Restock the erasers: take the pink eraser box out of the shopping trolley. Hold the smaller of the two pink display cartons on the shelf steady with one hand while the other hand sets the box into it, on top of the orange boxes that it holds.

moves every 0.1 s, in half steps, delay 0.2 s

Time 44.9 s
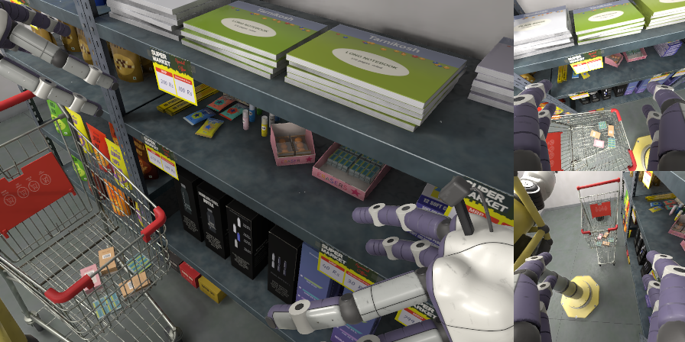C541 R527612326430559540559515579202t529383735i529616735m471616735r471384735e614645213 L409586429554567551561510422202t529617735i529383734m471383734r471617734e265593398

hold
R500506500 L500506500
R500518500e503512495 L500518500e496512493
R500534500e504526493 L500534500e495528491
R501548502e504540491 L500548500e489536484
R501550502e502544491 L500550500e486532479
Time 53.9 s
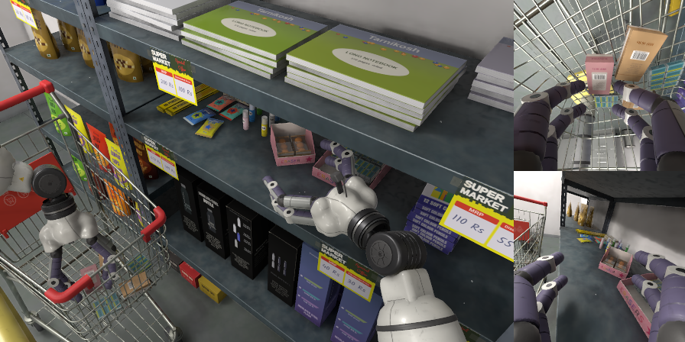C541 R528666439455516588584473548154t529410735i529590735m471590735r471410735e577702258 L375753410521590461588500547061t529543735i529457735m471457735r471543735e267614401

hold
hold
Lt500494500i500507500m500507500r500494500
Lt500498499i500502499m500502499r500498499
Lt500495498i500508498m500508498r500492498
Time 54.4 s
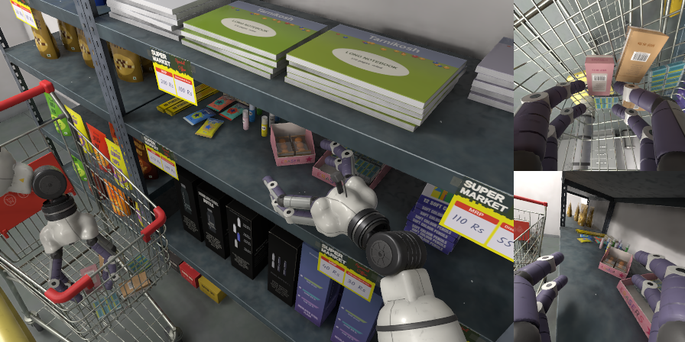C541 R528666439455516588584473548154t529410735i529590735m471590735r471410735e577702258 L375753410521590462588500547060t529543735i529457735m471457735r471543735e267614401

Lt500495500i500505500m500505500r500495500
Lt500493501i500503501m500503501r500497501
Lt500497501i500503501m500503501r500497501
Lt500503500i500499500m500504500r500496500
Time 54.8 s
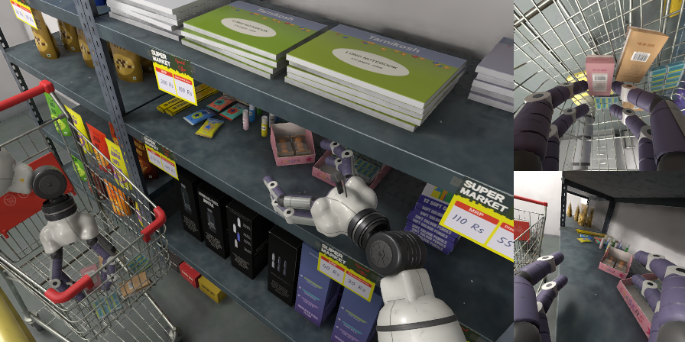C541 R528666439455516588584473548154t529410735i529590735m471590735r471410735e577702258 L375753410521590462588500547046t529536734i529464734m471464734r471536734e267614401

Lt500497499i500506499m500505499r500495499
Lt500491498i500511497m500509497r500491497
Lt500487496i500517495m500514495r500486495
hold
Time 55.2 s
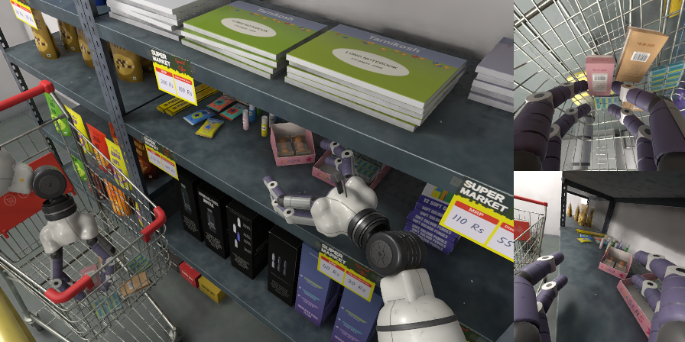C541 R528666439455516588584473548154t529410735i529590735m471590735r471410735e577702258 L375753410521590462588500547045t529535734i529465735m471469734r471532734e267614401

Lt500488497i500518495m500508498r500492498
Lt500488497
hold
Lt500489497i500516496m500499501r500501501
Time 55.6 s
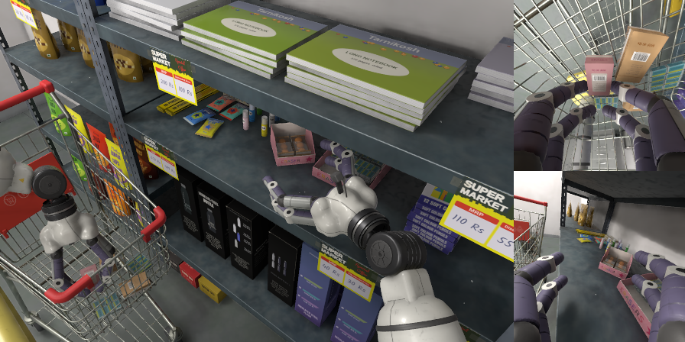C541 R528666439455516588584473548154t529410735i529590735m471590735r471410735e577702258 L375753410521590462588500547042t529533734i529466734m471482730r471518730e267614401

Lt500491497i500513496m500496501r500504501
L500494500t500492498i500512497m500495502r500506502
L501486502500498500500t500493498i500510497m500494502r500506502e493500492
L505474503500496500500
L509462502501494502500m500498500
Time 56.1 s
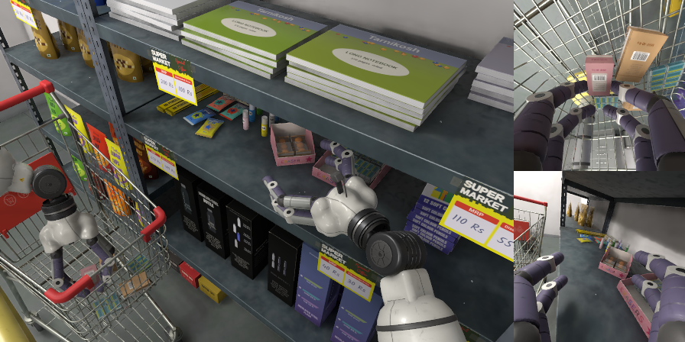C541 R528666439455516588584473548154t529410735i529590735m471590735r471410735e577702258 L375752411521590462588500548043t529534735i529465735m471479731r471522731e267614401

L511444503499492504500t500492498i500512497m500501500r500499500
L516430504499488504500i500513496m500502499r500498499
L523420508501484502500t500491497
L531414508501478502500
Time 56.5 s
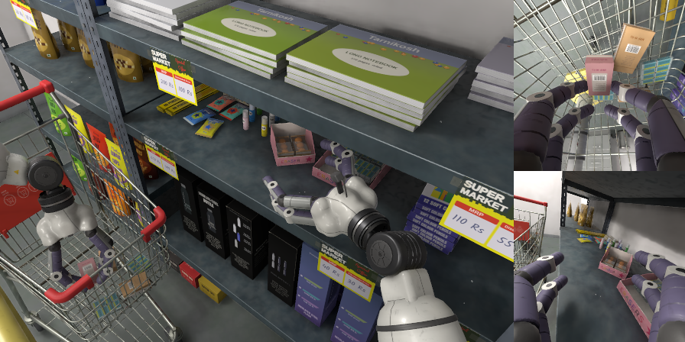C541 R528666439455516588584473548154t529410735i529590735m471590735r471410735e577702258 L376742411521591463585501553043t529534735i529465735m471476732r471524732e265612398

L536408508501474502500i500512497e490488480
L542406509501472502500e489496482
L545408512500470500500
L550408515499466498500i500514496m500501500r500499500
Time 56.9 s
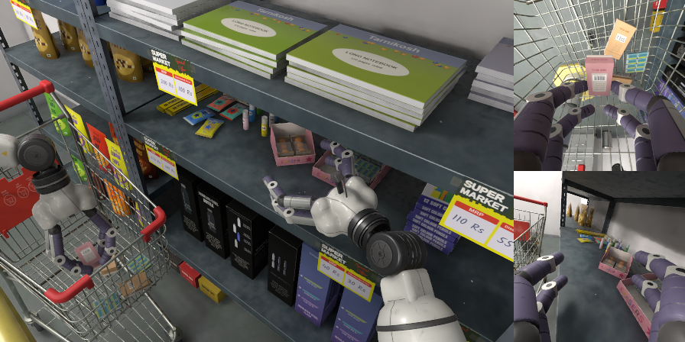C541 R528666439455516588584473548154t529410735i529590735m471590735r471410735e577702258 L383723413525592470574502567043t529533734i529465735m471478731r471523731e262607393

L556408515500464494500
L560412514500466492500
R500500506 L566414518501466489500
R501502516 L568418520501466489500
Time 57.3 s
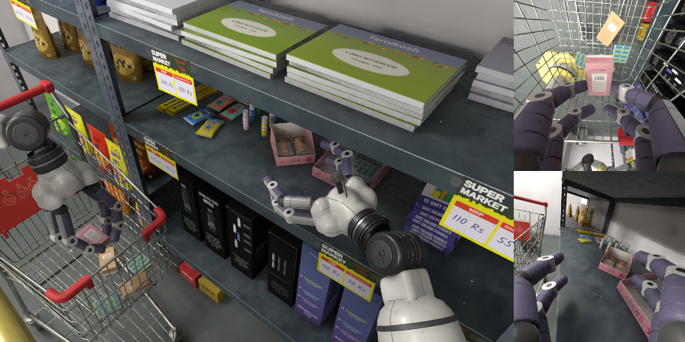C541 R528666439455516588584473548154t529410735i529590735m471590735r471410735e577702258 L394704417532592479555500584042t529533734i529465735m471478731r471522731e260606390

R498502528 L570422519500468485500t500492498i500512497m500499500r500501500
R497502540 L573426521499468484500e506516515
R499504554 L576430524501468481500e510522520
R500506565499502498500 L582432524500470479500
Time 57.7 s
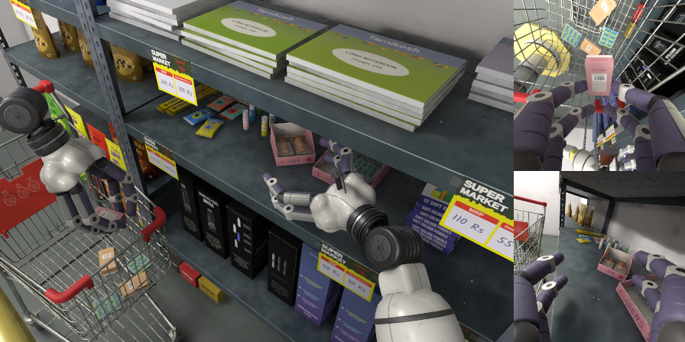C541 R528667443454516587583474549154t529410735i529590735m471590735r471410735e576701261 L409686421543590490532496595043t529533735i529465735m471478731r471522731e261607392

R498506565498504499500 L584434525502472477500
R498508563 L584440524501472475500
R499506561 L588442522502472472500
R500508558499504498500 L588446524502474472500
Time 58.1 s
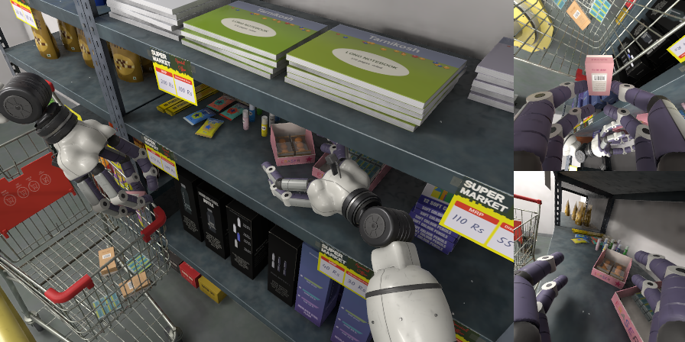C541 R527668457454517587583474549154t529410735i529590735m471590735r471410735e571696271 L427672427555584501509493599043t529533735i529465735m471478731r471523731e265612399

R501506554 L590448524504474472500
R499508548499506498500 L590452522504474470500
R500508544 L589456518506474469500
R500508542 L589458518506474469500
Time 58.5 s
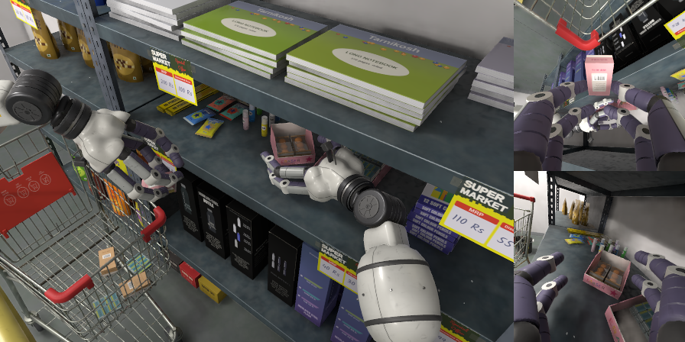C541 R527670469454517587583473549154t529410735i529590735m471590735r471410735e565691282 L446660433567573515487491599043t529533735i529465735m471478731r471523731e273620409

R499510538498504499500 L584462515506474469500
R499512532 L579468513506476469500
R498510530 L576468509506476469500
R500512527 L571472507504476470500
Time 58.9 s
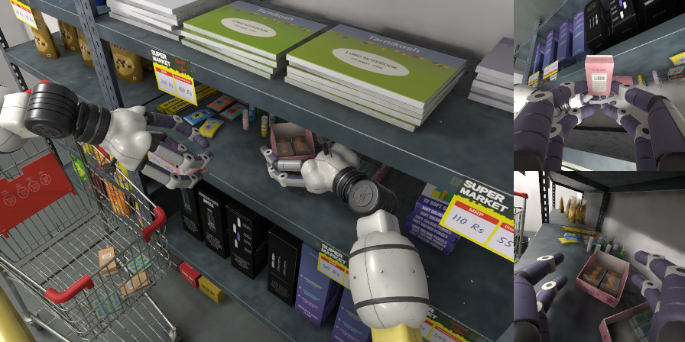C541 R527672477455518588584473548154t529410735i529590735m471590735r471410735e559687289 L464651437575558531467493594043t529533735i529465735m471478731r471523731e285631420

R498510523 L557478504505480474500e569552536
R499506517 L542484502505484480500e556542527
R499504511 L529488500504490486500e543530519
R500504506 L519492501502494491500
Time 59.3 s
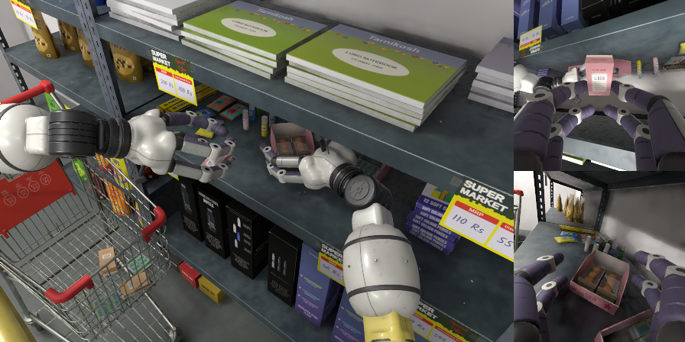C541 R526674483456518588584473548154t529410735i529590735m471590735r471410735e555684294 L478644440579542545451499587043t529533735i529465735m471478731r471523731e301643430

L508496500501496496500
hold
hold
hold
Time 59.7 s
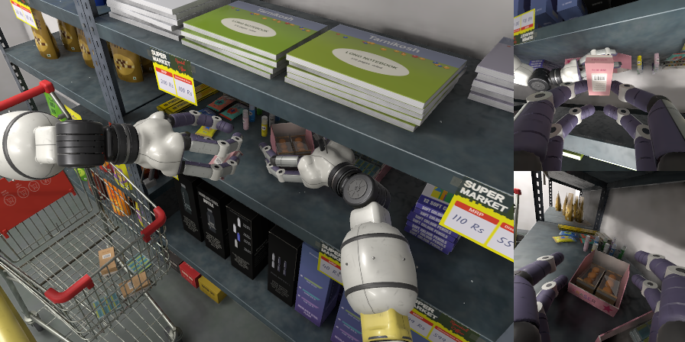C541 R526674484456518588584473547154t529410735i529590735m471590735r471410735e554684295 L481643440579538549447501585043t529533735i529465735m471477731r471523731e308648433

Rt500506500i500495500m500495500r500505500
R501500502499500498500t500512500i500489500m500489500r500511500 L502500499
R501502502i500489500m500489500r500511500
Rt500507500i500496500m500496500r500504500
Ri500496500m500496500r500504500
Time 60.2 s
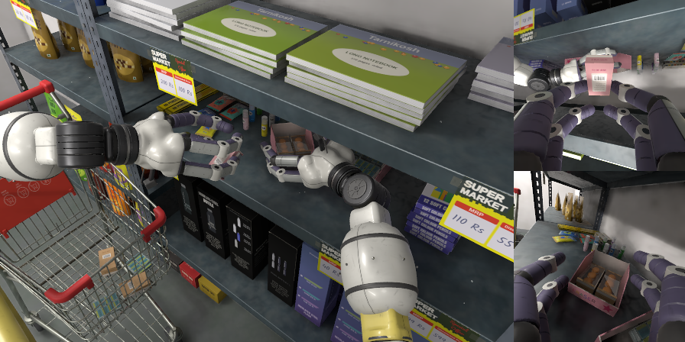C541 R526674484457519588584473547144t529416735i529585735m471585735r471415735e554683295 L481643440579538549447500585043t529533735i529465735m471477731r471523731e308648433

Rt500493500
Rt500497500i500491500m500491500r500509500
Rt500499500
Rt500505500i500492500m500490500r500510500
